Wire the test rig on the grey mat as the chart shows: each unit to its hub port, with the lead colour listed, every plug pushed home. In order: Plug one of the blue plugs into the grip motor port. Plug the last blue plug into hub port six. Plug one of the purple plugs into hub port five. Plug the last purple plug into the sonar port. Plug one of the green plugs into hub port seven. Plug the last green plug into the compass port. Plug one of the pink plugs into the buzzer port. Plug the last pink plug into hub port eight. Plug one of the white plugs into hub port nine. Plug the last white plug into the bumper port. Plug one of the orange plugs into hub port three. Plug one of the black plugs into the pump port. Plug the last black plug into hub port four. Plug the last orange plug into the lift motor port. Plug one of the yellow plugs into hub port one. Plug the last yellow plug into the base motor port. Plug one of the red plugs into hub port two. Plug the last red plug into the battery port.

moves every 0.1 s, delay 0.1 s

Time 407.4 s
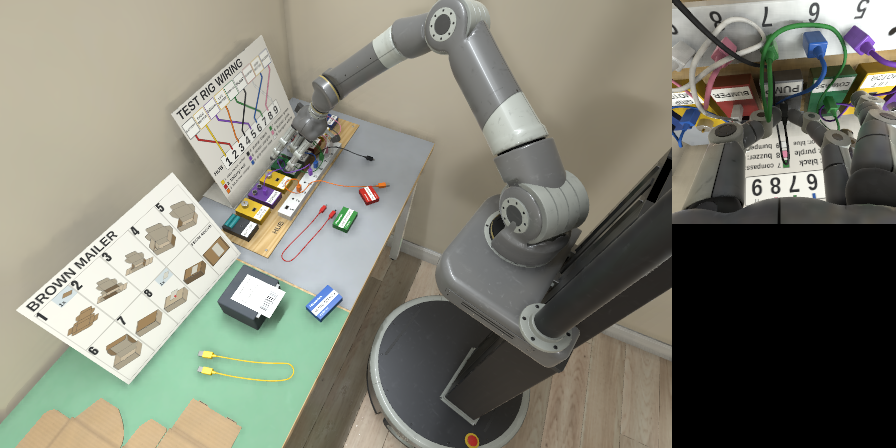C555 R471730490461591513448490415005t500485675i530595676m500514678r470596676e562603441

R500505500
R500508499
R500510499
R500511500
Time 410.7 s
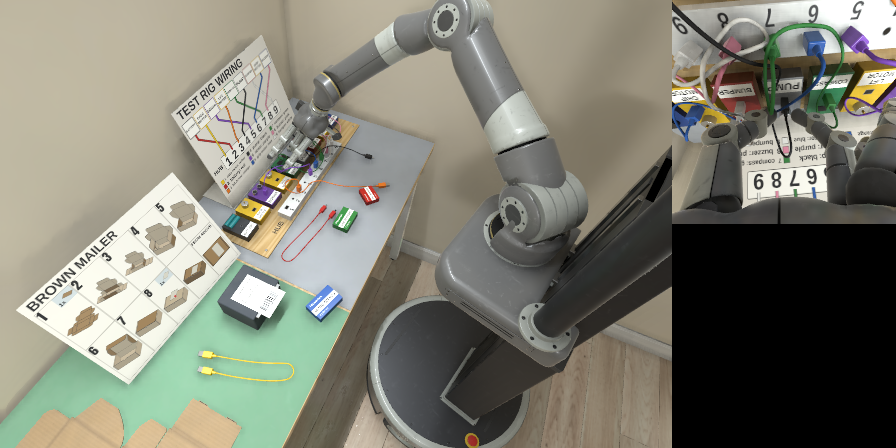C555 R473724490461591514448490415019t500478676i530625657m500520678r470622660e567597440

R533463520
R536463521499500499500
R539465517499500497500
R543469511498500495500
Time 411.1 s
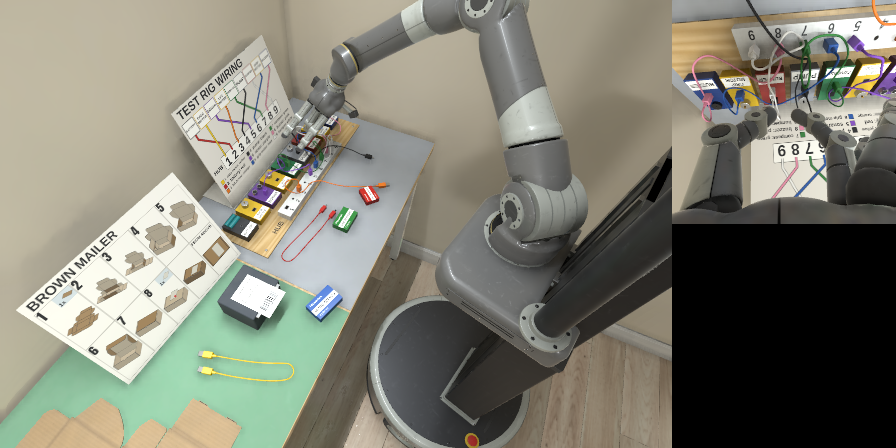C555 R488708499462591514448491415018t500478676i530625657m500520678r470622660e581588438

R550479500496501491500
R555489490494501487500
R553501486494499485500
R547510487494497484500
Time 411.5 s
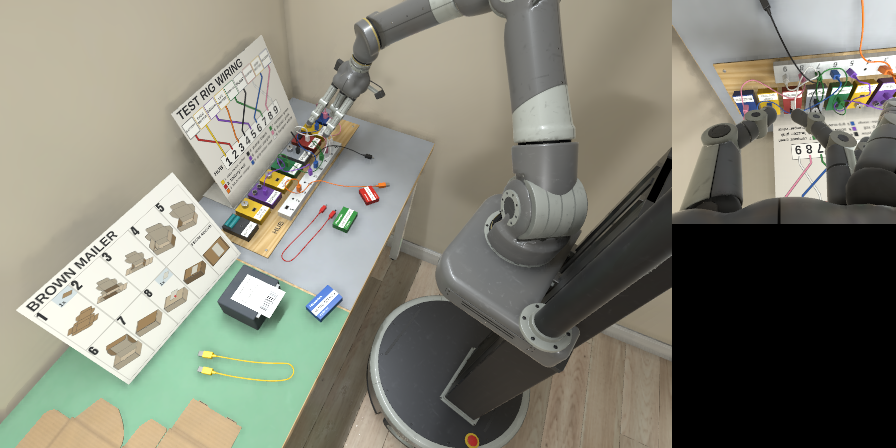C555 R511700498475597509446494416018t500478676i530625657m500520678r470622660e588580433

R533516491495496487500
R520519495496495490500
R514523496497495491500
R512527497498495493500
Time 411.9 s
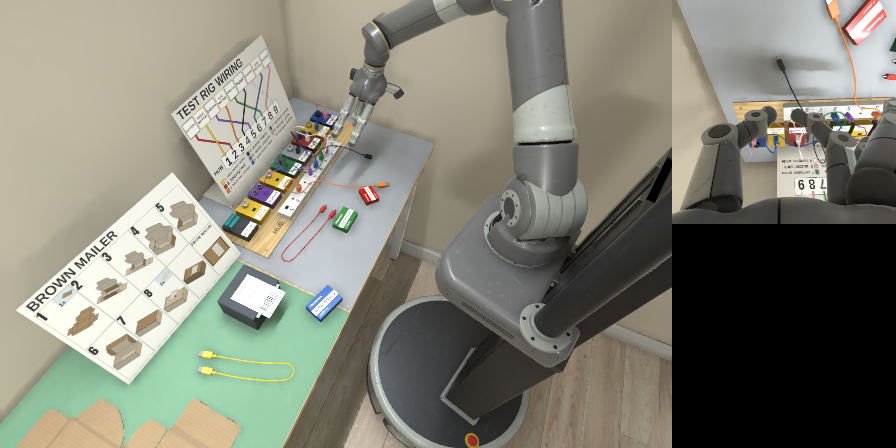C555 R524707494492600502451498413018t500478676i530625657m500520678r470622660e585582434

R509535497499496494500
R508541499500497495500
R504539499500498497500
R501530499
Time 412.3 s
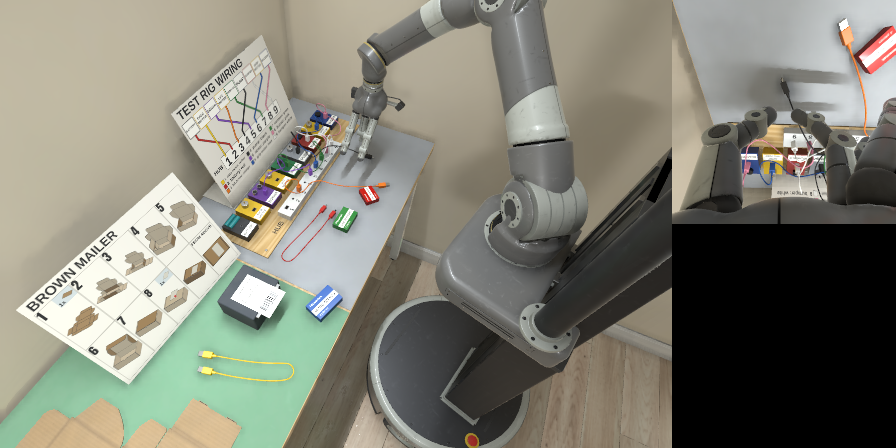C555 R529723493500600500456500410018t500478676i530625657m500520678r470622660e580591440

R500516499
R500505499
hold
hold
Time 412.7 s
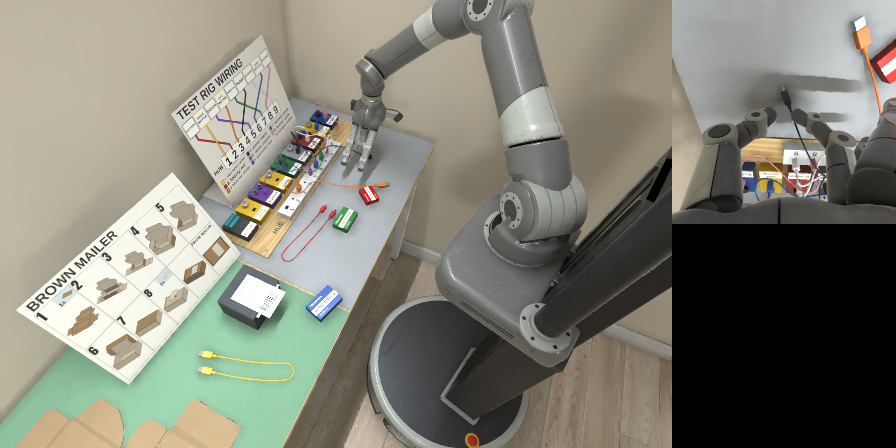C555 R528729493501600500457500410018t500478676i530625657m500520678r470622660e579593441

R500508499500486501500
R499517497499474501500
R499520497499476500500
R499518497500482500500
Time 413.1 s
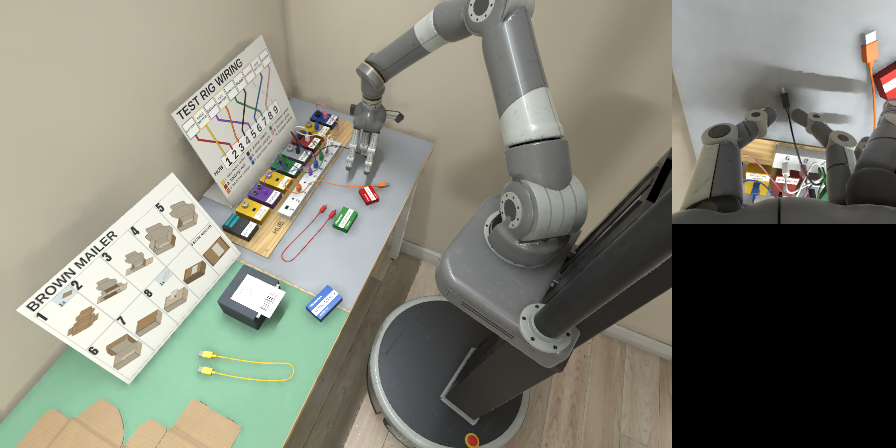C555 R528734492500600499480499402018t500478676i530625657m500520678r470622660e581598444

R500514498501491501500
R500510500
R500506500500500500500
hold
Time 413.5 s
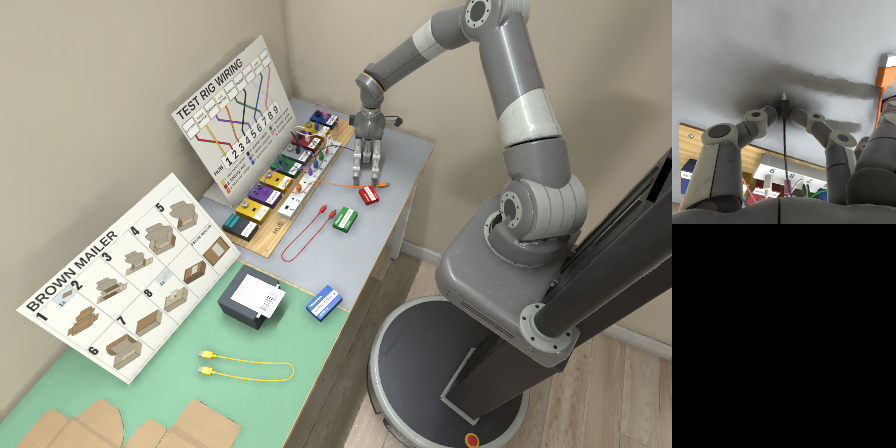C555 R528740492499600500492500400018t500478676i530625657m500520678r470622660e581600446

hold
hold
hold
Rt500504500m500495500r500503497
R500501500
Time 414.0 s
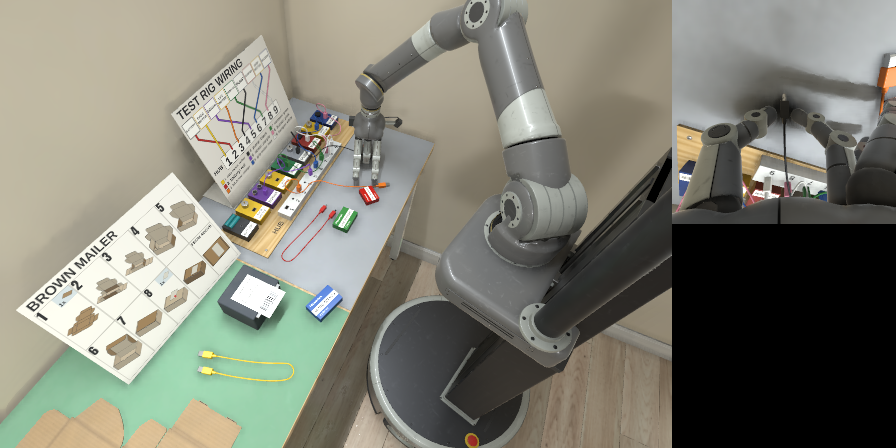C555 R528740492500600500492500400017t500478676i530625657m500519678r470621660e580600446

Rt500504500m500495500
Rt500505500m500495500
R500502499m500495500
Rt500501500m500499500
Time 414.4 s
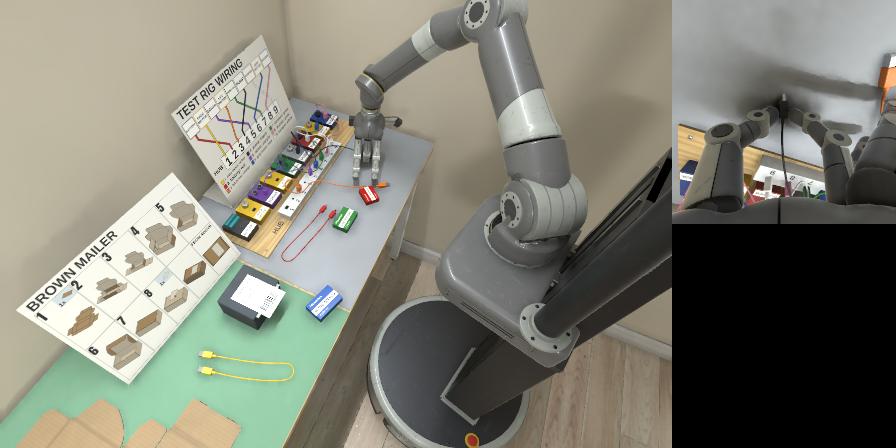C555 R528740492500600500492500400010t500481676i530625657m500514679r470621661e580600446

Rt500503498i500497502m500495497r500502498
R500502499t500505498i500493506m500493497r500498501
Ri500493506m500493497r500495504
Ri500492506r500495504
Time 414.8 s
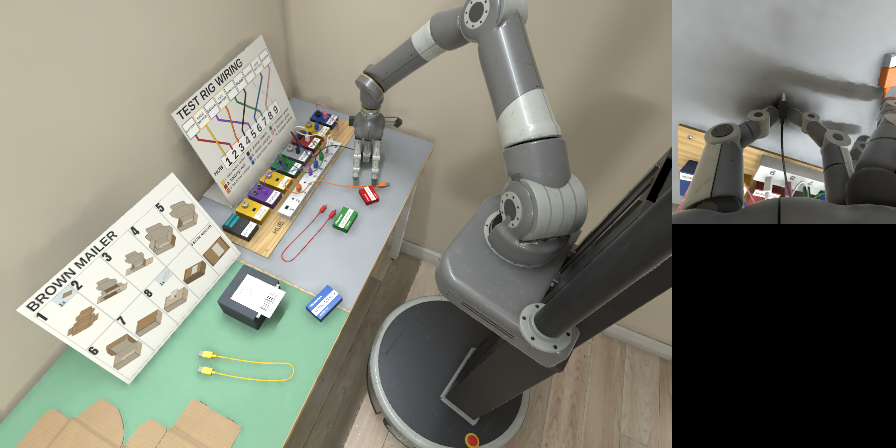C555 R528740492500600500492500400008t500481676i530619662m500513678r470615665e580600446

Ri500492506r500497502
Ri500492506
Ri500492505
Ri500492505r500502499
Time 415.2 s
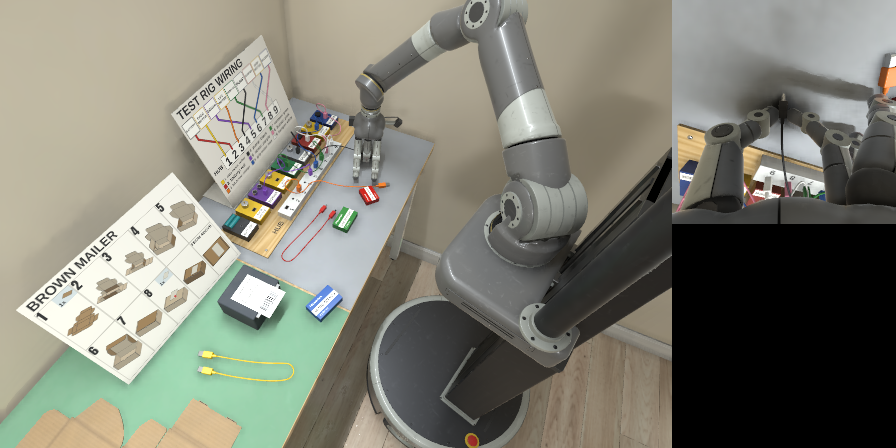C555 R528740492500600500492500400008t500481676i530609669m500513678r470608670e580600446

hold
R500494500i500494503
R500485499
R501472500
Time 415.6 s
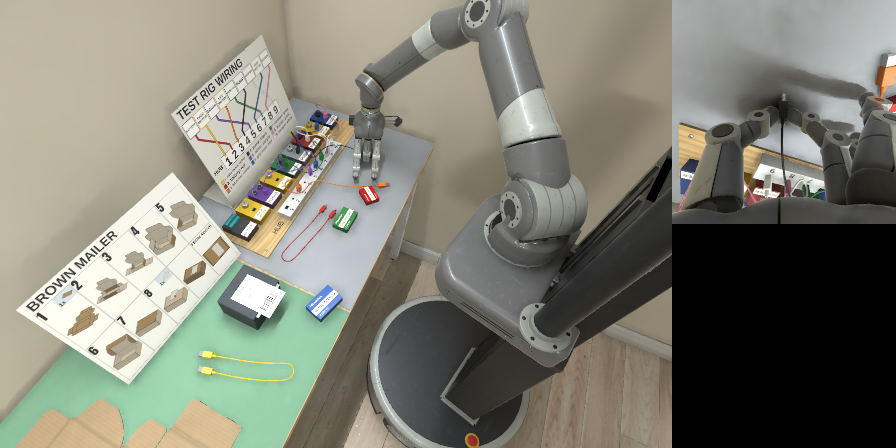C555 R528737492500600500492500400008t500482676i530601673m500513678r470611668e581598445

R501461500
R494456503499497500500
R482458508499490500500
R469470515500483500500
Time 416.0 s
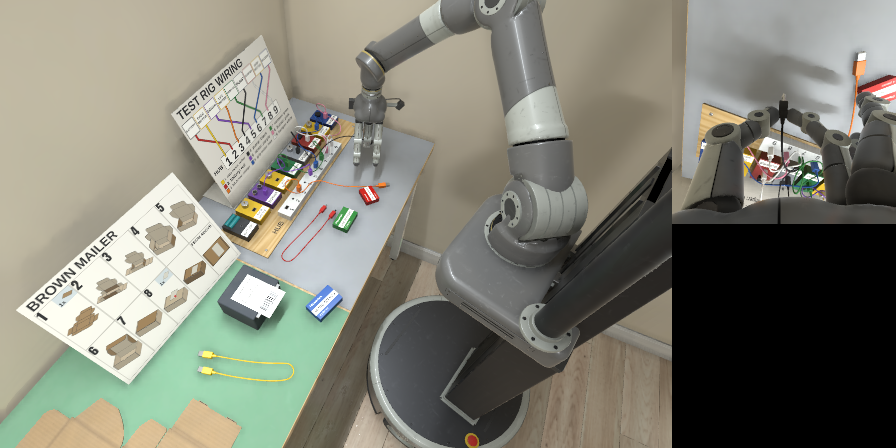C555 R525719493499600500499500400008t500482676i530601673m500513678r470611668e583590440

R458487520500477499500
R458506519499477499500
R469524515500483500500
R482531509501490500500
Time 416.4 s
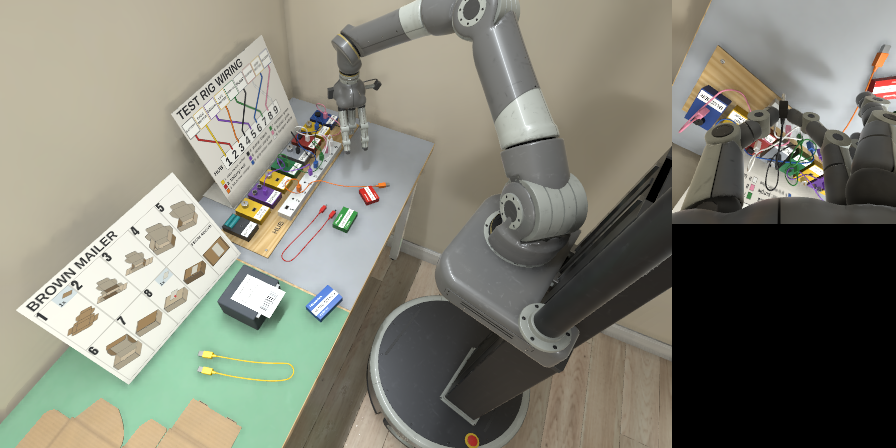C555 R508720501500600499530499405008t500482676i530601673m500513678r470611668e573602445

R493530503
R499523500
hold
hold
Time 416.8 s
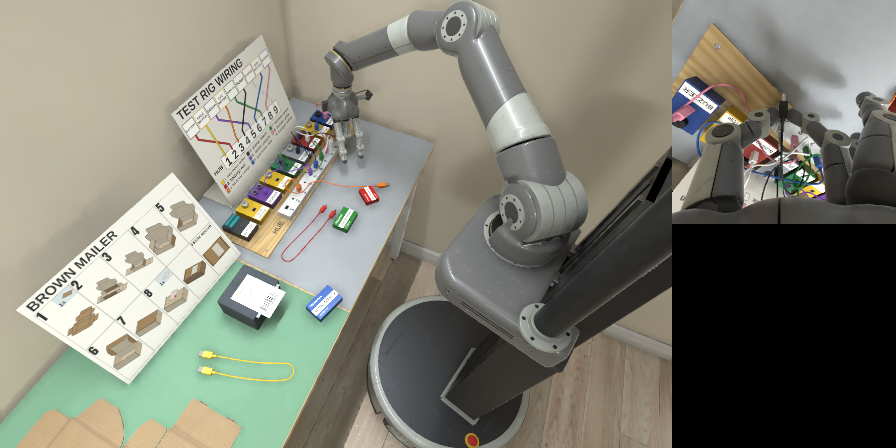C555 R507729501501600499533499406008t500482676i530601673m500513678r470611668e570609447

hold
hold
R499507501500500501500
R499513501501500500500
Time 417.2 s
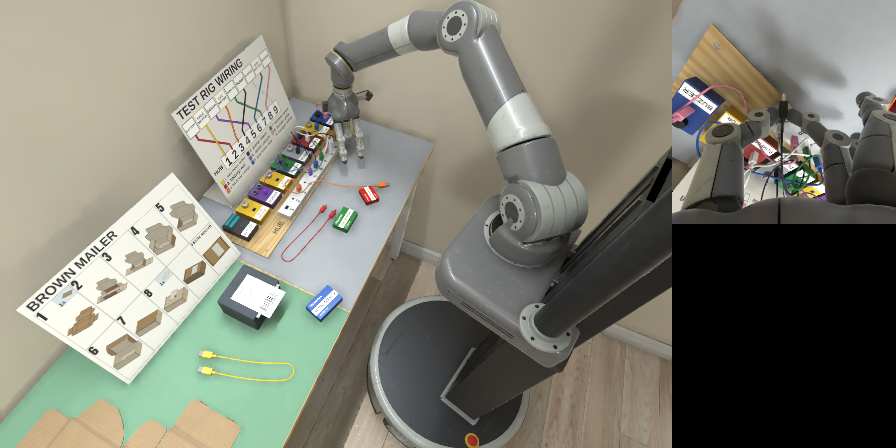C555 R507730502500600500533500406008t500482676i530601673m500513678r470611668e571609447

R500513500502500495500
R500507500504500489500
R500504499505500485500
R500503500506500482500
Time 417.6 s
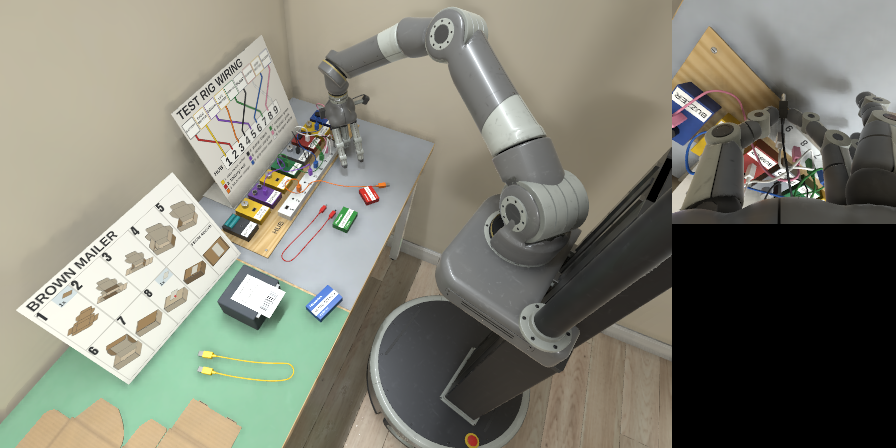C555 R507734502514599505533500406008t500482676i530601673m500513678r470611668e561612445

R500502500507500481500
R500503500507500481500
R500505500506500481500
R499505500506500481500
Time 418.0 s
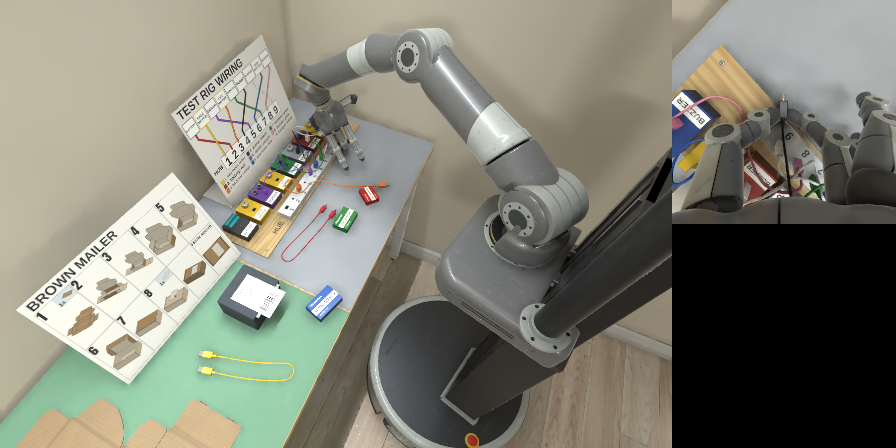C555 R508735502540591514533500406008t500482676i530601673m500513678r470611668e544621438

R498505499507500482500
R498506498506500484500
R498505499504500489500
R498504499502500494500
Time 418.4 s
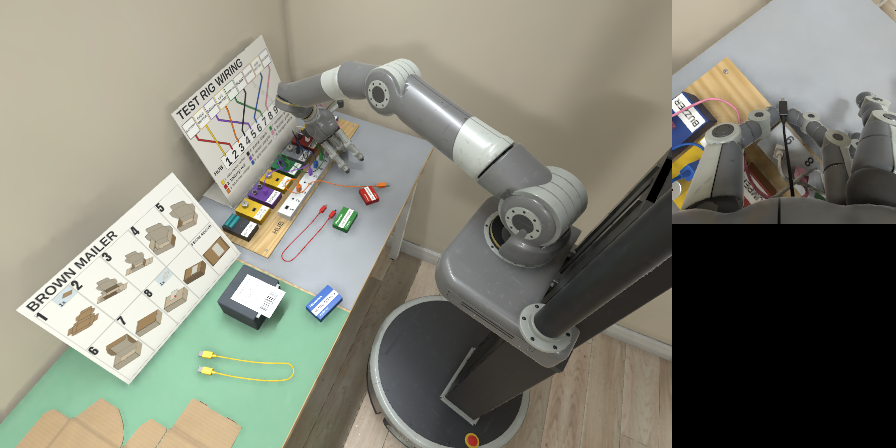C555 R507737502558579520533500406007t500482676i530601673m500513678r470611668e532635431

R499502499501500497500
R501500500
R502493501500500501500
R504486502499500504500
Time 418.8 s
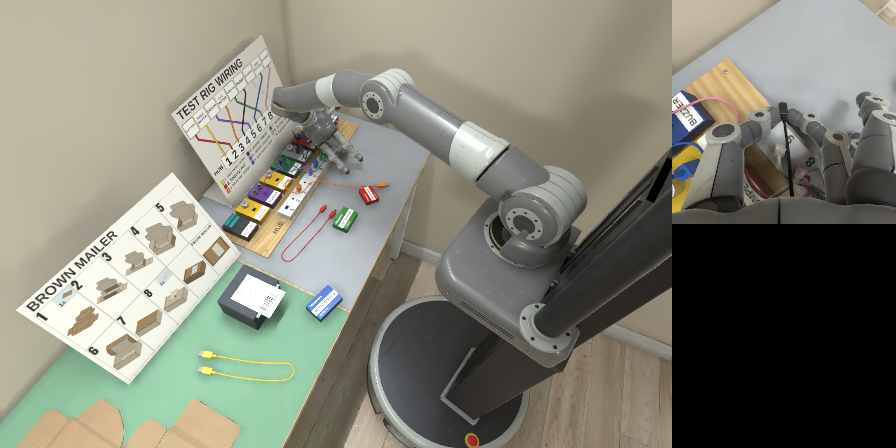C555 R507737502560577521533500406007t500483676i530601673m500513678r470611668e531635431

R505480502498500508500
R505478501497500511500
R502485501497500508500
hold
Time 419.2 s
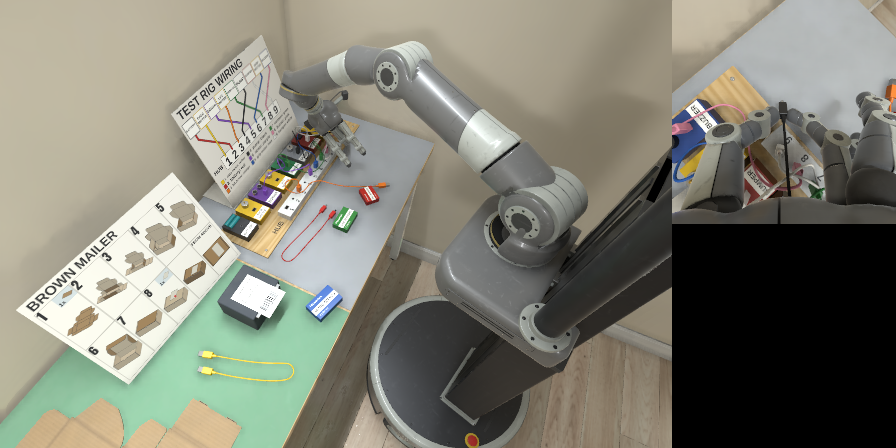C555 R509729503550585518533501406008t500482676i530601673m500513678r470611668e539621434

R499501499
hold
R501499500
R502494498499500503500t500509496i500502499m500486494r500501499
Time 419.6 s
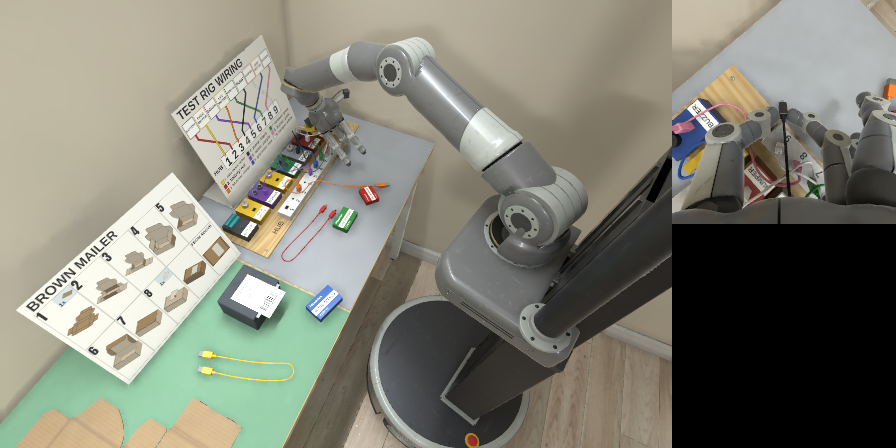C555 R509729502549585518533500406008t500482676i530601673m500513678r470611668e539621434

R506482492496500510500t500516493m500474488e528464507
R509469484494500517500t500522489i500499500m500466481r500499501e546445508
R509463477492500521500i500496502r500495503
R501467468491499522500t500522490i500495503
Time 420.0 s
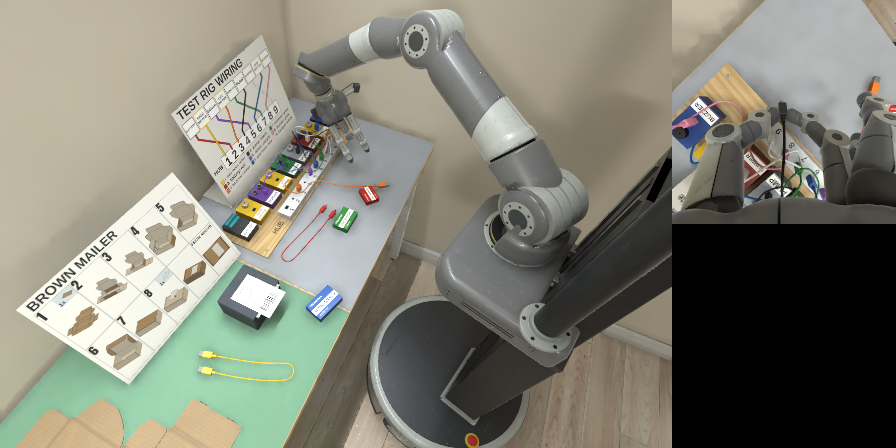C555 R511718496530595510533500406005t500483675i530600673m500512677r470610669e556600436

R487479459491498521500i500496502
R477491453491497518500i500497502r500495503
R471497451491497516500
R469499452490497515500i500498501r500495503
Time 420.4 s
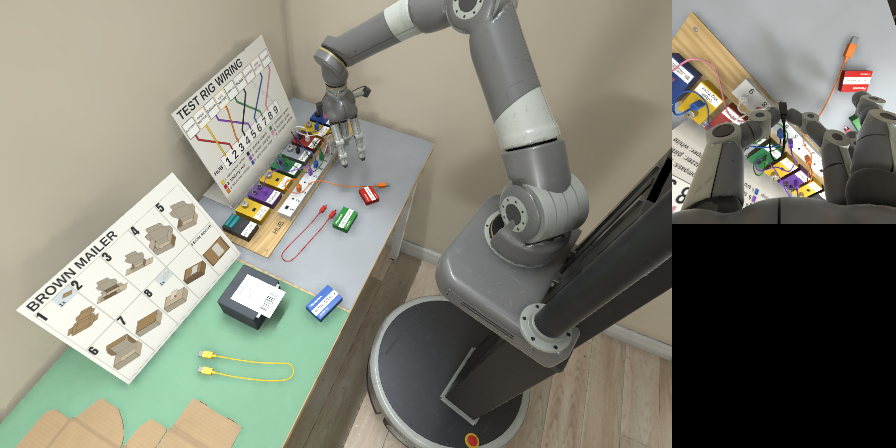C555 R502712476502600499537498407005t500484675i530596676m500512677r470603673e570587434

R469500453490496515500
R470501458491496514500
R471500471492496512500
R473500484494497509500
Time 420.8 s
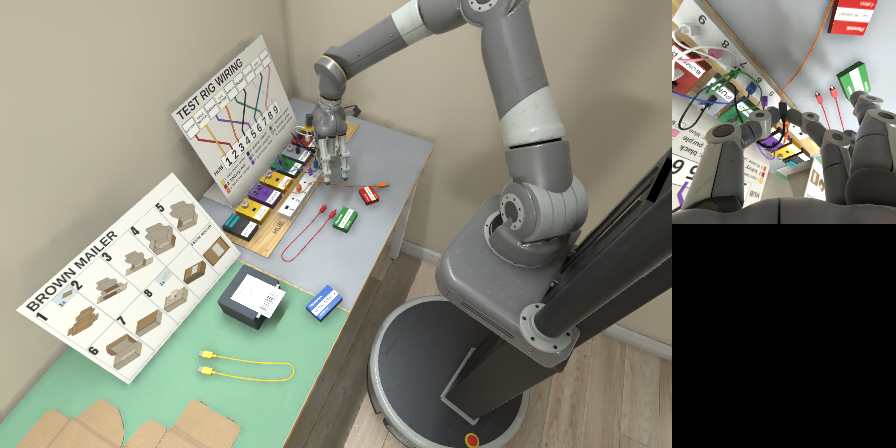C555 R489712458484598486543494410005t500484675i530594677m500512677r470601674e575588436

R478502495496498506500
R482507500497498504500
R484516502497498503500
R487524502
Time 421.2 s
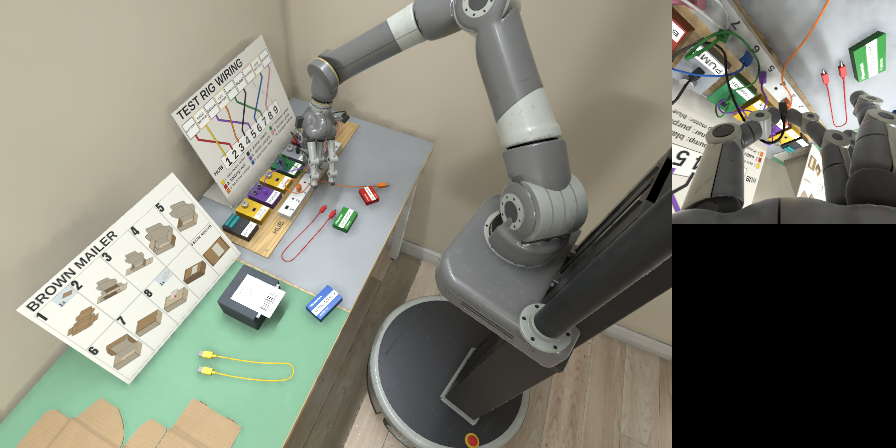C555 R480716457478596480547492412005t500484675i530594677m500512677r470601674e573596441

R493527501499499502500
R497521501
R500510501
hold
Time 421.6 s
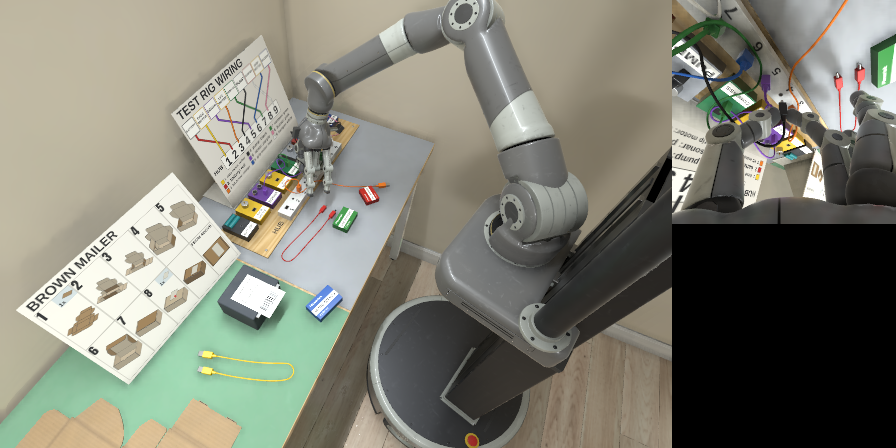C555 R478724457477595479548492412005t500484675i530594677m500512677r470601674e570602444

hold
R501500500
hold
hold
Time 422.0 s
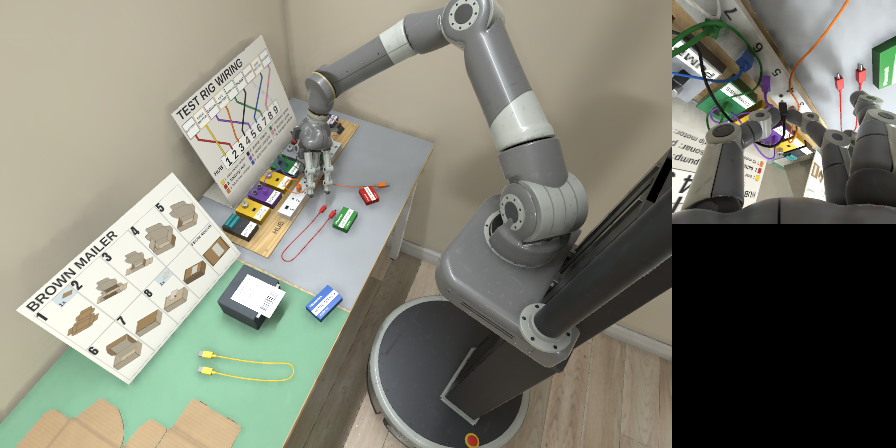C555 R478724457477595479548492412005t500484675i530594677m500512677r470601674e570602444

hold
hold
R500506501499501501500
R499512501497501502500
R500512501
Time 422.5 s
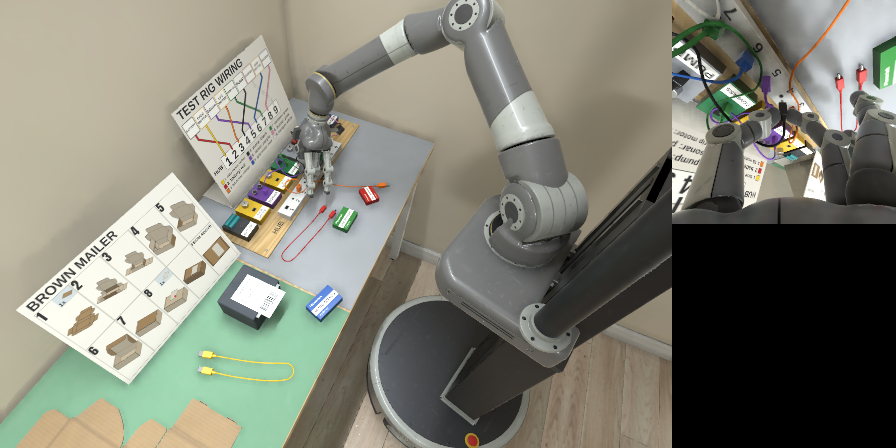C555 R478725457476595479547492412005t500484675i530594677m500512677r470601674e571603444

R500509501
hold
R500502500
hold
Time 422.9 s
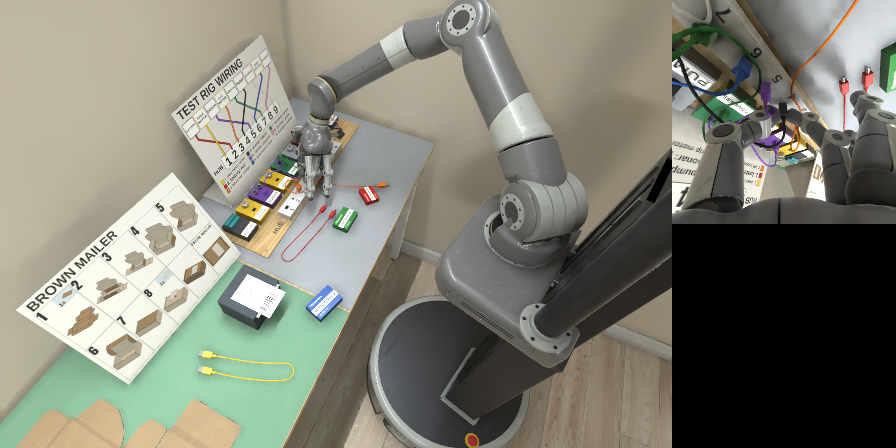C555 R478729457475594477547491412005t500484675i530594677m500512677r470601674e571606446

hold
R500504500
R501507500
R501509500
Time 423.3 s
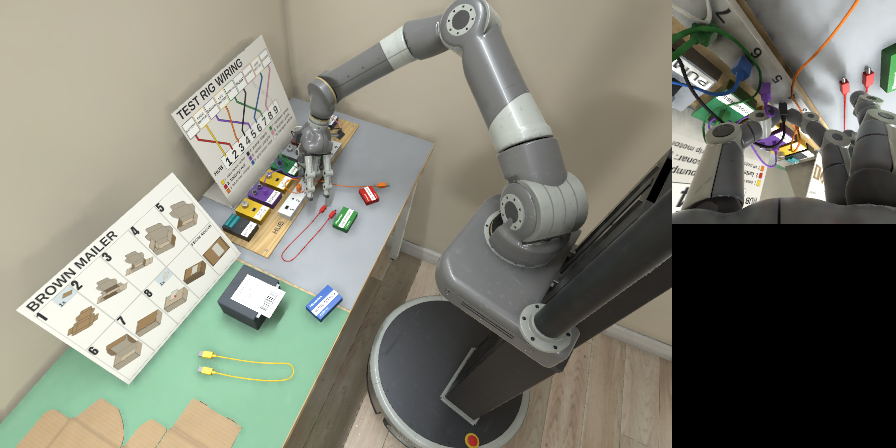C555 R478729457475594477547491412005t500484675i530594677m500512677r470601674e571607446

R501509500500500500500
R500508500
hold
hold
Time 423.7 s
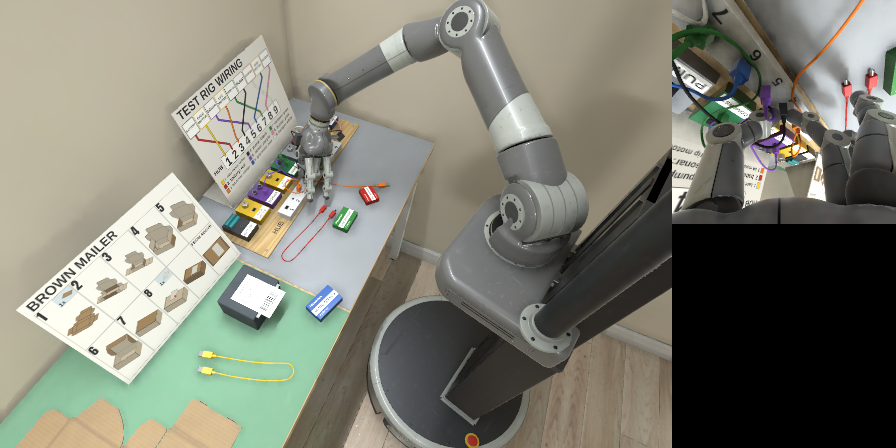C555 R478731457474594477547491412005t500484675i530594677m500512677r470601674e571608447

R501502501
R501500501t500521490m500467482
R501499501t500515494i500508496m500476488r500506496
Rt500504498i500519490m500493496r500516489
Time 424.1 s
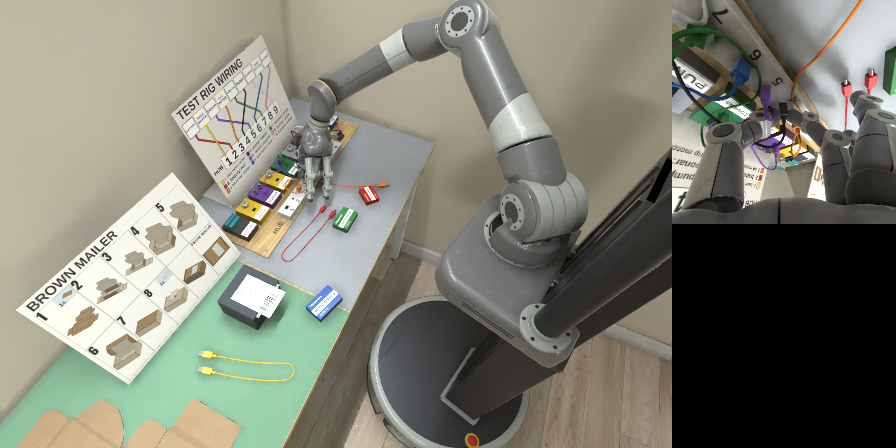C555 R478731457475594477547491412005t500484675i530595676m500512677r470601674e571607447

Rt500496500i500521487m500506500r500517488
Rt500494501i500516489m500507501r500516489
R501500500m500507501r500511491
Rt500495501i500508494m500504501
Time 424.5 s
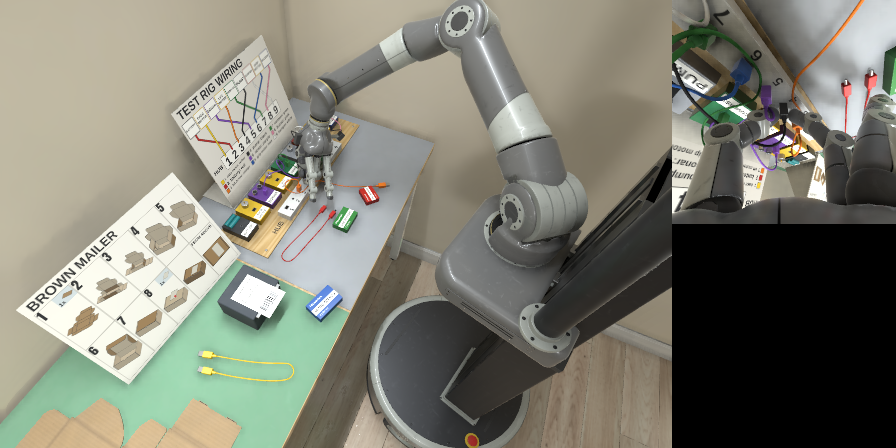C555 R478731458475594477547491412015t500480675i530614666m500518678r470620661e571607447

Ri500505496m500501500
Ri500505496
Ri500506495
hold
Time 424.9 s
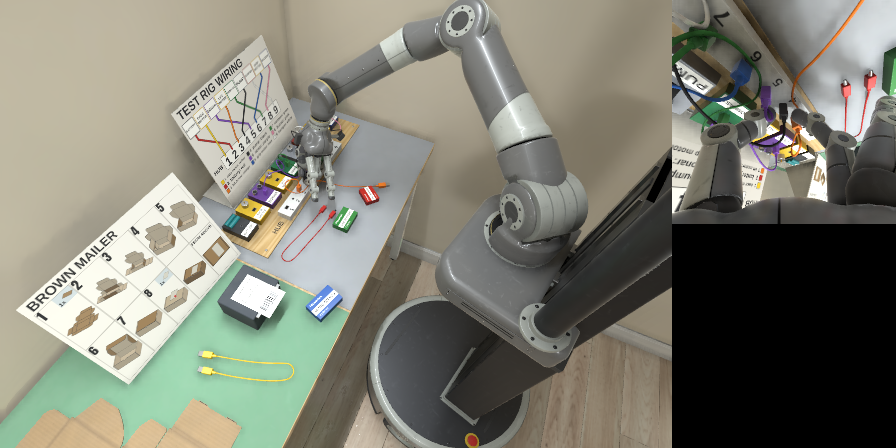C555 R478731458475594477547491412020t500477676i530621660m500520678r470624657e571607447

R500498500
R502489501t500501500
R505477501501500499500t500499500m500501500
R510466502503500497500
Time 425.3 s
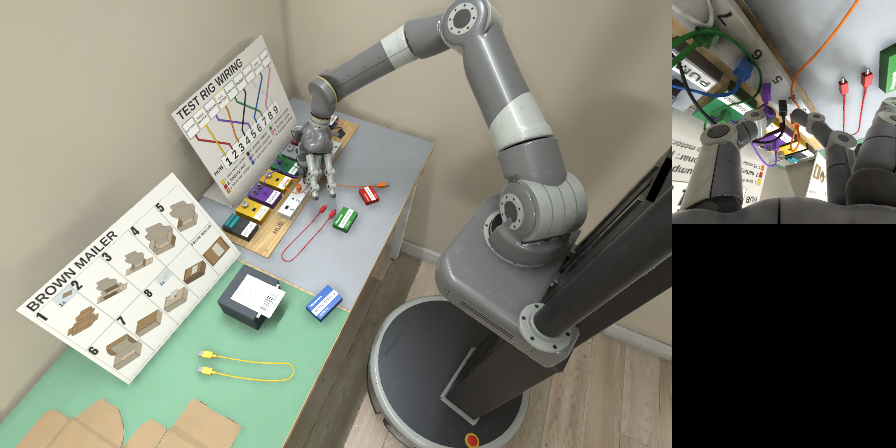C555 R479726458475594478547491412020t500477676i530623658m500520678r470624657e572603445

R515460502505501494500
R527464501507503491500t500500499m500501500
R541473500507506491500t500501500
R552488500505508492500
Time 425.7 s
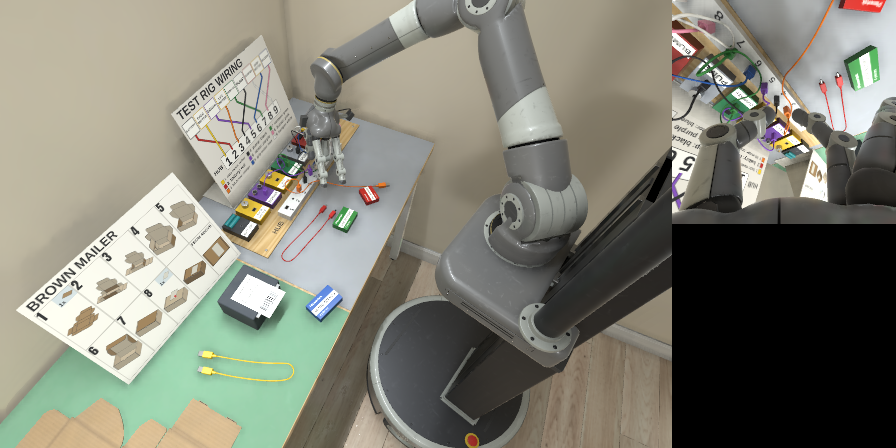C555 R491711459484598488542496409022t500476676i530623658m500521678r470624657e576586435

R558501500504509493500
R559507500503510494500
R559507499503510494500
R559508499503509493500
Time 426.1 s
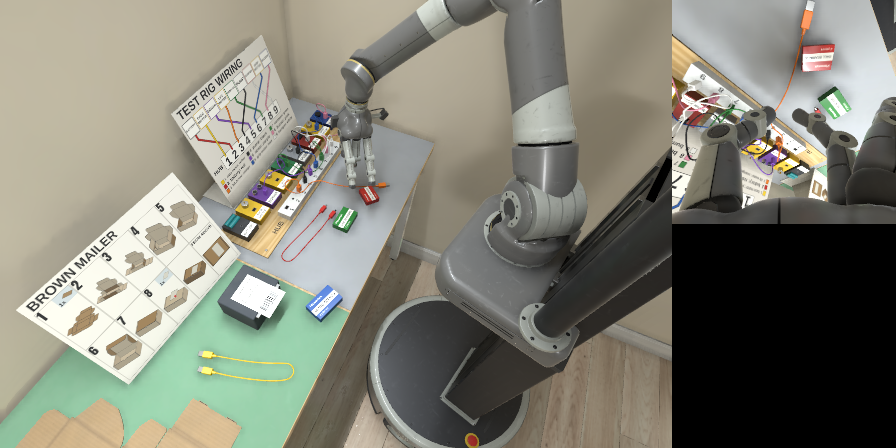C555 R517712459492600496527498404022t500477676i530623658m500522678r470624657e585575427

R556511499503509493500
R543521499502507495500
R528531500501504496500
R513534500
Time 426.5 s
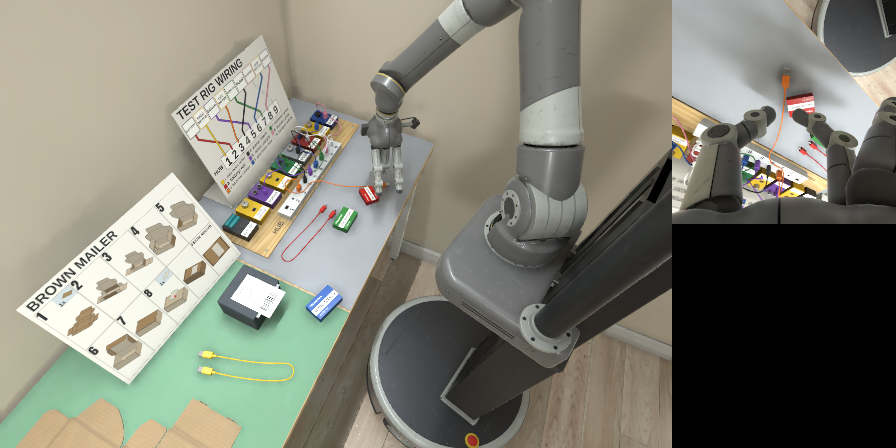C555 R537721459499600500517500401022t500477676i530623658m500522678r470624657e587574426

R503530500500501499500
R500517499
hold
hold
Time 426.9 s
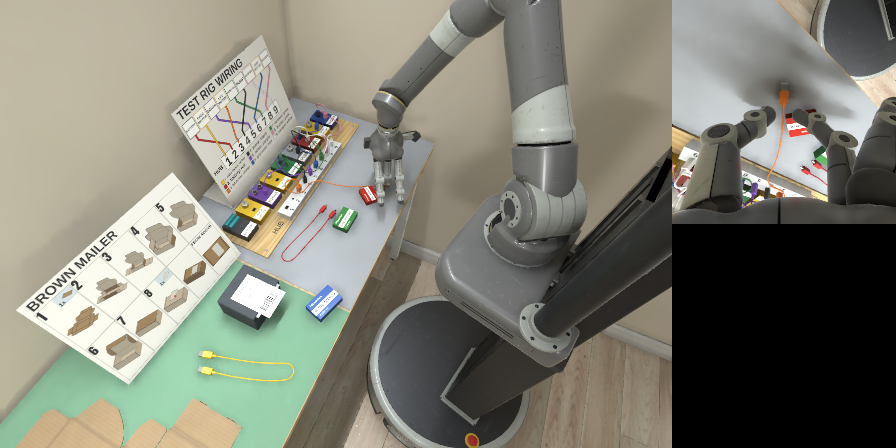C555 R538730459500600499516500401022t500477676i530623658m500522678r470624657e584578430

hold
R501509501
R501518501501499499500
R501520500
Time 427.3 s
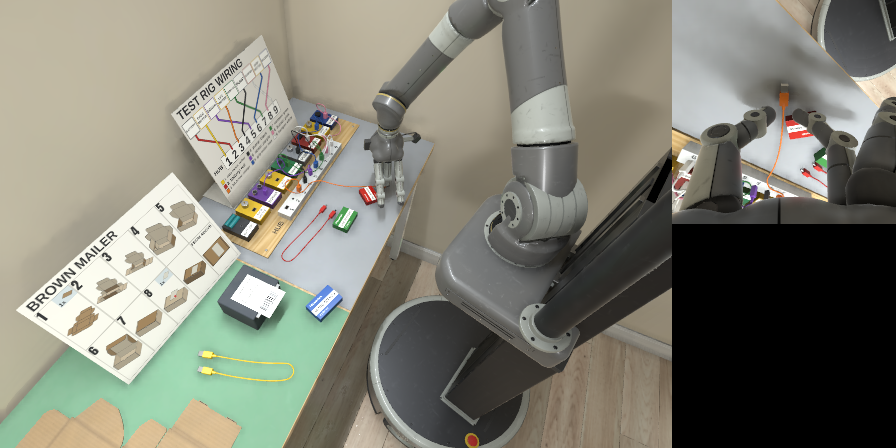C555 R538732459500600500516500401022t500477676i530623658m500522678r470624657e584579431

R500516500
R501512500
R501510500
R500506500
